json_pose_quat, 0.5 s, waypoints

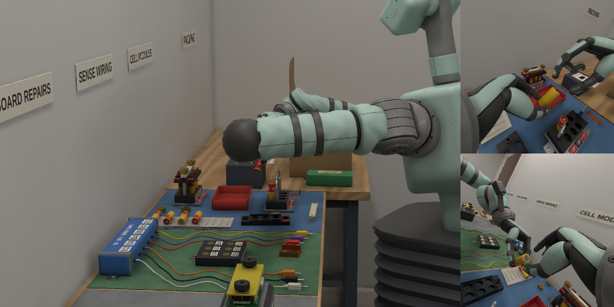R 553 35 191, -17 62 -77, 32 77 55, 18, tips 13 18 104, 13 61 105, 5 36 62. L 540 79 149, 20 -74 -64, -97 -26 0, 6, tips 13 -26 104, 13 -51 105, 5 -38 53. Base. Camera -609 1670 588, 60 -77 -21, -79 -61 -2
{"right": {"position": [0.553, 0.035, 0.191], "rotation": [0.134, -0.125, -0.932, -0.314], "gripper": 0.018, "thumb": [0.013, 0.018, 0.104], "index": [0.013, 0.061, 0.105], "middle": [0.005, 0.036, 0.062]}, "left": {"position": [0.540, 0.079, 0.149], "rotation": [0.259, 0.719, -0.552, 0.335], "gripper": 0.006, "thumb": [0.013, -0.026, 0.104], "index": [0.013, -0.051, 0.105], "middle": [0.005, -0.038, 0.053]}, "base": [0.000, 0.000, 0.000]}

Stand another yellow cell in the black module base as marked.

{"right": {"position": [0.548, 0.042, 0.185], "rotation": [0.134, -0.124, -0.930, -0.318], "thumb": [0.012, 0.018, 0.104]}, "left": {"rotation": [0.259, 0.718, -0.552, 0.335], "gripper": 0.000, "thumb": [0.014, -0.038, 0.100], "index": [0.015, -0.040, 0.101], "middle": [0.005, -0.037, 0.054]}}
